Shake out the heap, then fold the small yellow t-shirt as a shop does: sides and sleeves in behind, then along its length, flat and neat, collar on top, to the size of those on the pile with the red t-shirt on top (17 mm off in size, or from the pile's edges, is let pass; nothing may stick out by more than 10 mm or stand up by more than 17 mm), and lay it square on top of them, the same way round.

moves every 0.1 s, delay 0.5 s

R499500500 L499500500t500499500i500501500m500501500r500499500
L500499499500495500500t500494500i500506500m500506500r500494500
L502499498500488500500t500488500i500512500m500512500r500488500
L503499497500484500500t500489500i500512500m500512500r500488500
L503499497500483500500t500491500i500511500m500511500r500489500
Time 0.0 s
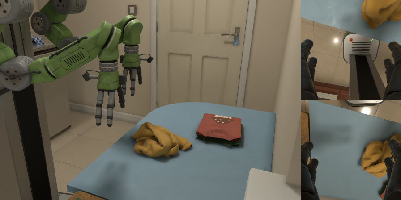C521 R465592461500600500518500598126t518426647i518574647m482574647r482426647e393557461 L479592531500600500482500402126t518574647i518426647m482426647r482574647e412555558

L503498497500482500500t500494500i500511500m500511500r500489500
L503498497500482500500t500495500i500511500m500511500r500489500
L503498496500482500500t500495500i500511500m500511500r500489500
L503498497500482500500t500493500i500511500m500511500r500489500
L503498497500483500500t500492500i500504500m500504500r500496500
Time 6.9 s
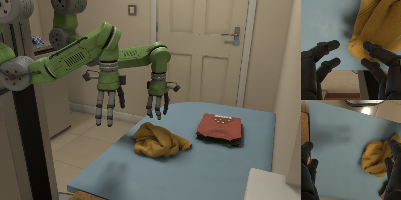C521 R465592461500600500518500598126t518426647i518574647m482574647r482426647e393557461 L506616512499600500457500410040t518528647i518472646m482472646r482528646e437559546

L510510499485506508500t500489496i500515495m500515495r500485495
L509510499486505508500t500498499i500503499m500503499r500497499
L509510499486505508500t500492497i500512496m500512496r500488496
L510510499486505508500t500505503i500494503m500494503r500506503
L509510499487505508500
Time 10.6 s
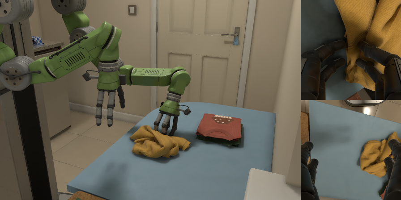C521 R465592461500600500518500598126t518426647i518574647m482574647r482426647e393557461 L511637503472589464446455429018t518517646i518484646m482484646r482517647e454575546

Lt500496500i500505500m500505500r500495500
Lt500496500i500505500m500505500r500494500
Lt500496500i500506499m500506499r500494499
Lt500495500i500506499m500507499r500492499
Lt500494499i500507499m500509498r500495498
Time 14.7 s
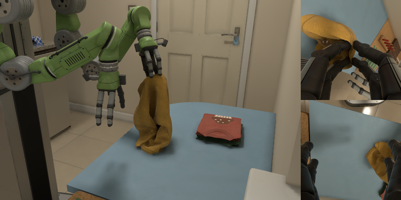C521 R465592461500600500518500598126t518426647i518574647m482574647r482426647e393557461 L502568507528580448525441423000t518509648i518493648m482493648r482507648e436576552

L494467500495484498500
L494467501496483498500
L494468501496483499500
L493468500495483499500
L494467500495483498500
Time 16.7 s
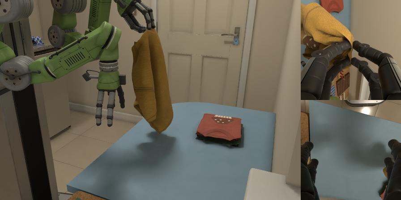C521 R465592461500600500518500598126t518426647i518574647m482574647r482426647e393557461 L496527508566568469562427471000t518509648i518493648m482493648r482507648e432555544

hold
hold
hold
hold
hold
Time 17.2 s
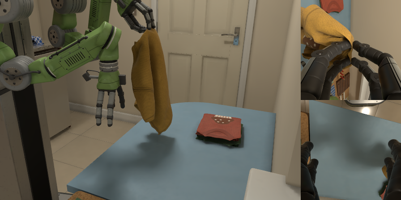C521 R465592461500600500518500598126t518426647i518574647m482574647r482426647e393557461 L496527508566568469562427471000t518509648i518493648m482493648r482507648e432555544

hold
hold
hold
hold
hold
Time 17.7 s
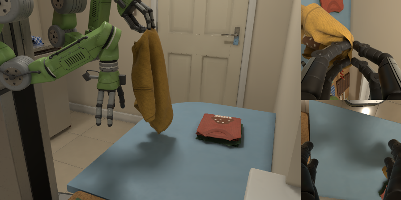C521 R465592461500600500518500598126t518426647i518574647m482574647r482426647e393557461 L496527508566568469562427471000t518509648i518493648m482493648r482507648e432555544

hold
hold
hold
hold
hold
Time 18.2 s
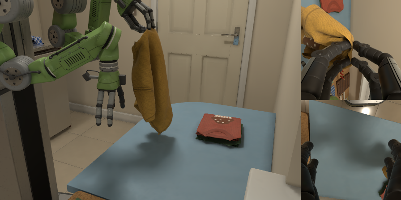C521 R465592461500600500518500598126t518426647i518574647m482574647r482426647e393557461 L496527508566568469562427471000t518509648i518493648m482493648r482507648e432555544

hold
hold
hold
hold
R500497504499500493500t500504500i500496500m500496500r500504500 L502499498
R502495507498499486500t500510500i500490500m500490500r500510500 L505499495
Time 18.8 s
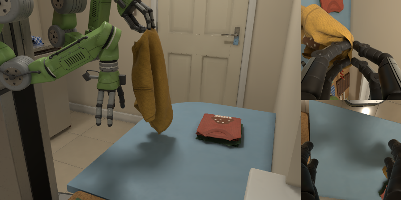C521 R465592461500600500518500598126t518426647i518574647m482574647r482426647e393557461 L496527508566568469562427471000t518509648i518493648m482493648r482507648e432555544

R502495508497499483500t500512500i500489500m500489500r500512500e480524499 L506498493e503497496
R502495509497499483500t500510500i500489500m500489500r500511500 L506499493
R502495509497499483500t500507500i500489500m500489500r500511500 L506499493
R502494509497499482500t500505500i500489500m500489500r500511500 L506498494
R503495509498499483500t500505500i500489500m500489500r500511500 L506498494
R503495509498499483500t500506500i500489500m500489500r500511500 L506499493
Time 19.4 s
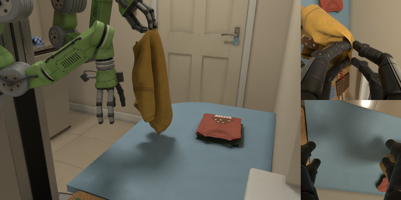C521 R467591463516599498517499599114t518435647i518565647m482565647r482435647e388564461 L499527506566569469562427471000t518509648i518493648m482493648r482507648e433555543

R502495509497499483500t500507500i500489500m500489500r500511500 L506499493500500499500
R502494509497499483500t500508500i500489500m500489500r500511500 L506499494
R502495509498499483500t500509500i500496500m500496500r500504500 L506499494
R503495509498499483500t500509500i500496500m500496500r500504500e475499478 L506498494e498493501
R503495509497499482500t500509500e476492474 L506499494e496492502
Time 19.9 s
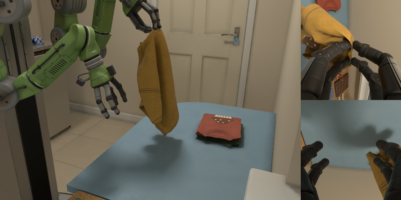C521 R469588468546589494515499599088t518445647i518549647m482549647r482451647e378575457 L503527502566569469562427471000t518509648i518493648m482493648r482507648e436554540

R503495509497499482500t500500499i500493499m500493499r500507499e480490471 L506499494e500495499
R503496509497499482500t500510498i500480496m500480496r500520496e485491470 L506499493e504498497
R503496509498499482500t500502500i500497500m500497500r500503500e492492471 L506498493e504497496
R503496509498499483500i500505501m500505501r500495501e496495482 L506499494e504497496
R504496509498499483500 L507499494
